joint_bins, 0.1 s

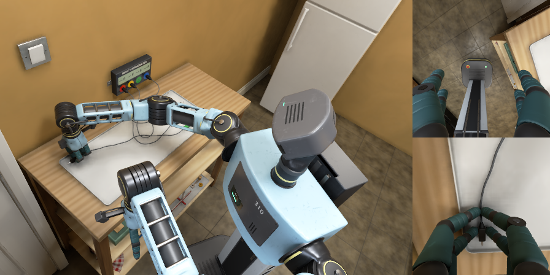R joints 51 56 -42 64 -117 97 62, 510 -493 20, -5 -3 -100, -45 89 0, 0, tips 19 -8 131, 19 7 131, -19 15 131, -19 -13 131. L joints 101 5 -79 85 -80 103 -7, 407 -59 231, 0 0 -100, 0 -100 0, 112, tips 19 66 131, 19 -66 131, -19 -66 131, -19 66 131. Torso joints 695. Base. Camera 496 238 948, -40 -55 -74, -90 40 19

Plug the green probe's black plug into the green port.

128 128 128 127 128 128 128 0 128 129 128 128 127 128 128 128 128 128 128 128 128 128 128 128 128 128 128 255 128 128 128 128 128 128 128 128 128 128 128 128 128 128 128 128
